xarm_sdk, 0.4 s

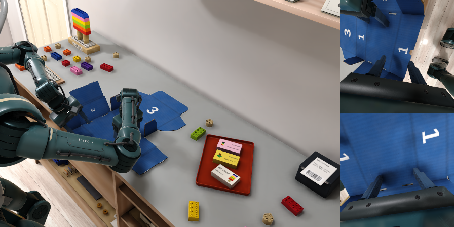R 495 -87 16, 0 14 -99, 100 0 0, 84. L 353 12 78, 42 -11 -90, -91 0 -42, 60. Base. Camera -123 -966 954, 55 57 -61, 73 -68 3
right.set_servo_cartesian([495.4, -87.0, 15.9, 180.0, -8.2, 89.9])
right.set_gripper_position(646)
left.set_servo_cartesian([352.6, 11.5, 78.0, -154.8, -5.9, -92.6])
left.set_gripper_position(462)
base.move(0.0, 0.0, 0.0)

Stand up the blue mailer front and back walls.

right.set_servo_cartesian([494.5, -87.2, 4.0, 180.2, -8.4, 89.9])
right.set_gripper_position(650)
left.set_servo_cartesian([353.0, 8.2, 13.0, -155.0, -6.0, -92.4])
base.move(0.1, 0.0, 0.0)
